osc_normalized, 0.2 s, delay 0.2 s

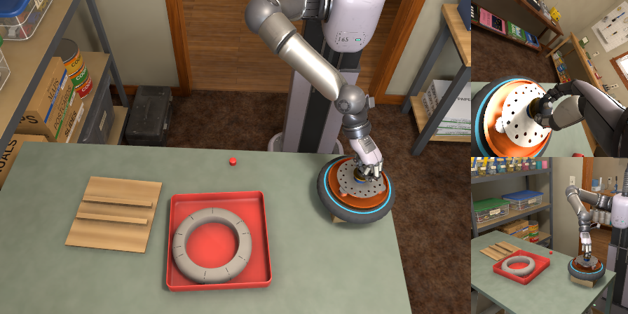R 567 -6 166, 0 0 -100, 80 60 0, 31, tips 13 19 105, 20 63 106, 6 62 105, -9 34 56. Base. Camera 1128 -301 984, -58 -3 -81, -5 100 0

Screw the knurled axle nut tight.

[0.000, 0.000, 0.000, -0.004, 0.005, -0.624, 0.71, 0.002, 0.024, -0.008, 0.000, -0.011, 0.000, -0.003, -0.011, -0.002, 0.000, 0.000, 0.000, 0.000, 0.000, 0.000]
